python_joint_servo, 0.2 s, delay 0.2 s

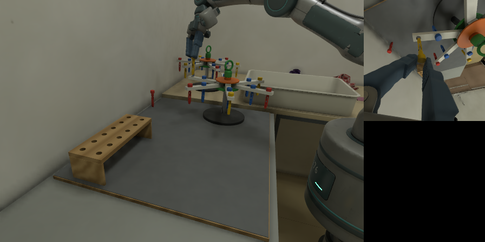R joints 41 58 37 26 100 -86, 615 -371 258, 10 49 -87, -73 63 27, 17. Torso joints 142. Base. Camera 485 648 409, 15 -90 -41, -98 -18 3
arm.servo_j([0.721, 1.011, 0.646, 0.457, 1.740, -1.497])
arm.gripper.move(0.017)
torso.move(0.142)
base.move(0.000, 0.000, 0.000)

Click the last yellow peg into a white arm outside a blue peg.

arm.servo_j([0.720, 1.016, 0.705, 0.452, 1.683, -1.525])
arm.gripper.move(0.008)
